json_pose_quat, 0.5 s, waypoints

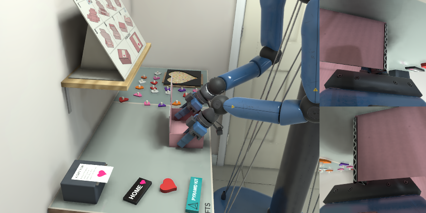R 425 -105 35, 73 -3 -68, 0 100 -5, 14. L 411 105 25, 63 0 -78, 0 100 0, 13. Base. Camera 443 1093 704, 5 -88 -47, -100 -6 1
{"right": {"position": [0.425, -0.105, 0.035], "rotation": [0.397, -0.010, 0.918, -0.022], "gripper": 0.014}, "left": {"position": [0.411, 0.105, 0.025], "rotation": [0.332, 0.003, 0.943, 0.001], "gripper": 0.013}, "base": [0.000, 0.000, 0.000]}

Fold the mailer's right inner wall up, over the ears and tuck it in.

{"right": {"position": [0.427, -0.108, 0.027], "rotation": [0.401, -0.054, 0.905, -0.133], "gripper": 0.007}, "left": {"position": [0.411, 0.104, 0.021], "rotation": [0.324, 0.002, 0.946, -0.001], "gripper": 0.000}}
